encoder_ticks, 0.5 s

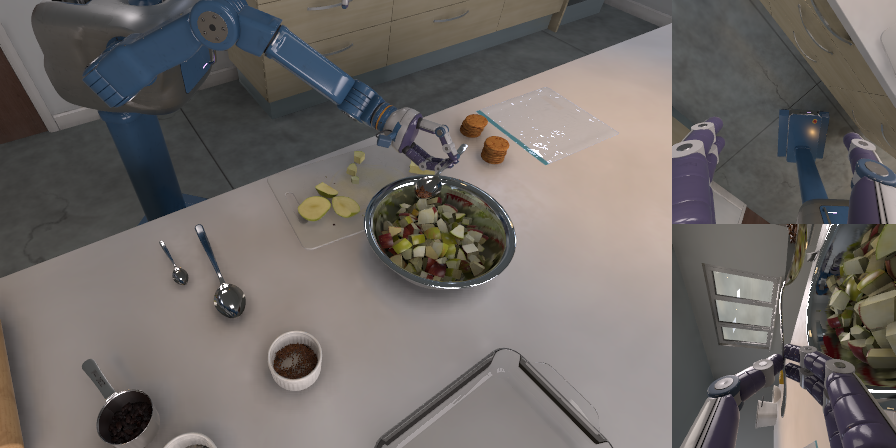R joints 126 -5 68 -125 -38 -52, 861 -286 169, 89 -44 -12, -19 -13 -97, 0, tips 0 -7 144, 12 6 146, -12 6 146. L joints 161 0 73 0 -87 90, 547 225 262, 0 0 -100, 0 -100 0, 126, tips 0 75 145, 12 -74 147, -12 -74 147. Torso joints 648. Camera 793 -1002 736, -14 65 -75, 97 23 1
3482,1990,2825,623,1621,1451,0,0,-7,144,12,6,146,-12,6,146,3883,2048,2877,2048,1053,3072,126,0,75,145,12,-74,147,-12,-74,147,648

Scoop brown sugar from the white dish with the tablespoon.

3480,1979,2788,669,1652,1521,0,0,21,126,12,-20,130,-12,-20,131,3883,2048,2877,2048,1053,3072,126,0,75,145,12,-74,147,-12,-74,147,648
